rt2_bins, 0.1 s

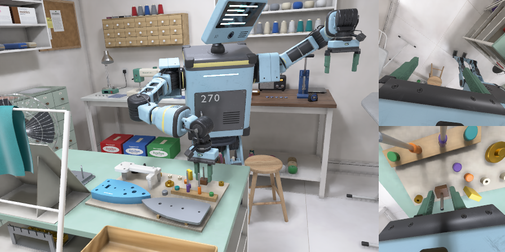R 517 -143 916, 0 0 -100, -48 -88 0, 39. L 315 485 1271, 0 0 -100, 0 -100 0, 110. Base. Camera 1521 -241 1460, -95 5 -31, 7 100 -5

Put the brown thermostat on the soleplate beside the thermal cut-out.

0 128 128 128 128 128 128 255 128 128 128 128 128 128 0 128 128 128
